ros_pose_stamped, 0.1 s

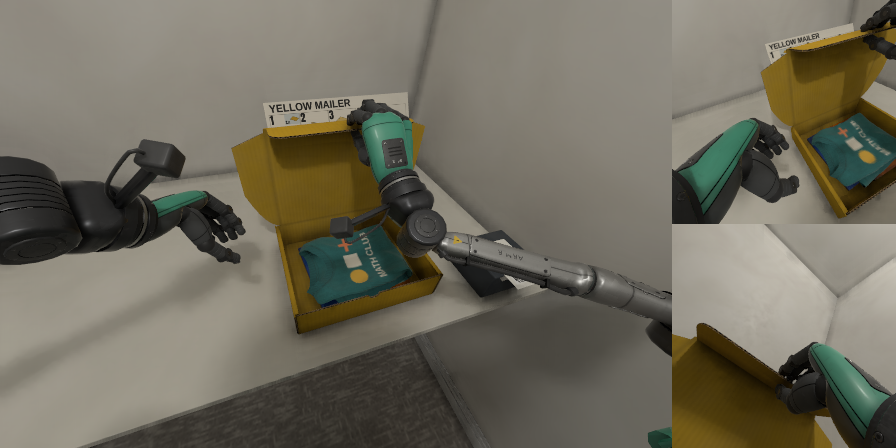R 574 -115 302, 97 15 -22, 21 5 98, 2, tips 15 42 122, 22 59 126, 4 59 125, -12 59 123, -28 59 109. L 439 100 185, 2 -47 -88, -100 -7 1, 41, tips 15 -19 124, 21 -75 125, 4 -75 125, -13 -75 122, -27 -77 110. Base. Head -9 34. Camera 152 -13 477, 72 -12 -68, -15 -99 2
right_pose: {position: {x: 0.5744, y: -0.1151, z: 0.3018}, orientation: {x: 0.504, y: 0.595, z: 0.472, w: 0.411}}
right_gripper: {position: 0.0020}
right_thumb: {thumb_x: 0.0155, thumb_y: 0.0422, thumb_z: 0.1221}
right_index: {index_x: 0.0222, index_y: 0.0592, index_z: 0.1261}
right_middle: {middle_x: 0.0043, middle_y: 0.0592, middle_z: 0.1253}
right_ring: {ring_x: -0.0124, ring_y: 0.0588, ring_z: 0.1231}
right_little: {little_x: -0.0277, little_y: 0.0588, little_z: 0.1091}
left_pose: {position: {x: 0.4392, y: 0.0998, z: 0.1850}, orientation: {x: 0.710, y: -0.662, z: 0.173, w: 0.169}}
left_gripper: {position: 0.0409}
left_thumb: {thumb_x: 0.0148, thumb_y: -0.0188, thumb_z: 0.1242}
left_index: {index_x: 0.0210, index_y: -0.0747, index_z: 0.1252}
left_middle: {middle_x: 0.0039, middle_y: -0.0746, middle_z: 0.1252}
left_ring: {ring_x: -0.0125, ring_y: -0.0752, ring_z: 0.1219}
left_little: {little_x: -0.0274, little_y: -0.0767, little_z: 0.1096}
base: {forward: 0.0000, left: 0.0000, turn_left: 0.000}
head: {pan: -0.149, tilt: 0.601}

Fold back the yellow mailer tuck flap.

right_pose: {position: {x: 0.5737, y: -0.1140, z: 0.2923}, orientation: {x: 0.506, y: 0.597, z: 0.471, w: 0.407}}
right_gripper: {position: 0.0075}
right_thumb: {thumb_x: 0.0155, thumb_y: 0.0352, thumb_z: 0.1231}
right_index: {index_x: 0.0222, index_y: 0.0622, index_z: 0.1251}
right_middle: {middle_x: 0.0043, middle_y: 0.0632, middle_z: 0.1243}
right_ring: {ring_x: -0.0124, ring_y: 0.0638, ring_z: 0.1221}
right_little: {little_x: -0.0277, little_y: 0.0658, little_z: 0.1091}
left_pose: {position: {x: 0.4397, y: 0.1000, z: 0.1846}, orientation: {x: 0.710, y: -0.662, z: 0.173, w: 0.170}}
left_gripper: {position: 0.0410}
left_thumb: {thumb_x: 0.0142, thumb_y: -0.0193, thumb_z: 0.1242}
left_index: {index_x: 0.0210, index_y: -0.0749, index_z: 0.1252}
left_middle: {middle_x: 0.0039, middle_y: -0.0742, middle_z: 0.1252}
left_ring: {ring_x: -0.0126, ring_y: -0.0753, ring_z: 0.1218}
left_little: {little_x: -0.0274, little_y: -0.0766, little_z: 0.1096}
base: {forward: -0.0002, left: -0.0001, turn_left: 0.000}
